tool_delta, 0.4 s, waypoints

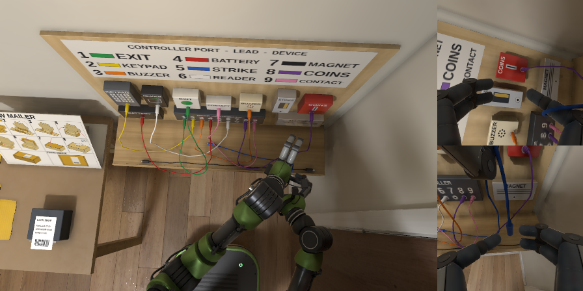R 220 1083 138, 14 50 85, 99 -12 -9, 26, tips 0 -22 130, 12 21 130, -12 21 131. L 215 941 221, 49 14 86, 8 97 -21, 48, tips 0 33 130, 12 -32 131, -12 -32 131. Base. Camera 1268, -2 98 22, 100 2 0

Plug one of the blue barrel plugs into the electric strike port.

R510499518499499496501t500500500i500500500m500501500 L500500500500500500501t500500500i500500500m500500500 B500500500
